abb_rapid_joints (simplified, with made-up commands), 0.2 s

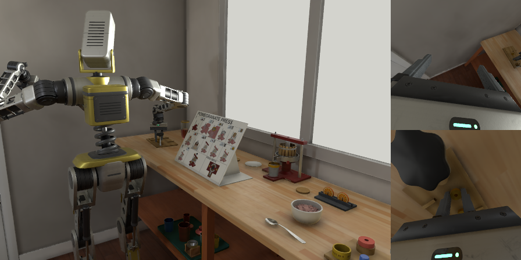R joints 41 69 -58 79 -103 73 -143, 413 -476 30, 0 0 -100, 49 87 0, 25. L joints 55 48 -21 112 -109 86 7, 516 214 380, 63 -44 -64, -58 -82 0, 110. Torso joints 461. Base. Camera -1417 391 551, 83 -52 -22, -53 -85 0
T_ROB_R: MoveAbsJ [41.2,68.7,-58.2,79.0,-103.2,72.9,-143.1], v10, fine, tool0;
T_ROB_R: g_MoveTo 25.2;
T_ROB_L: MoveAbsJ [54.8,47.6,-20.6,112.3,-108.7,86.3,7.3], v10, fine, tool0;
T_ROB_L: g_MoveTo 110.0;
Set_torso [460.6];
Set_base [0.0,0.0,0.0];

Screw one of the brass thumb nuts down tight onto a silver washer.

T_ROB_R: MoveAbsJ [42.2,72.1,-56.9,82.7,-102.3,74.6,-140.4], v150, fine, tool0;
T_ROB_R: g_MoveTo 15.1;
T_ROB_L: MoveAbsJ [54.7,47.7,-20.6,112.4,-108.7,86.3,7.3], v10, fine, tool0;
Set_base [-0.1,0.0,0.0];
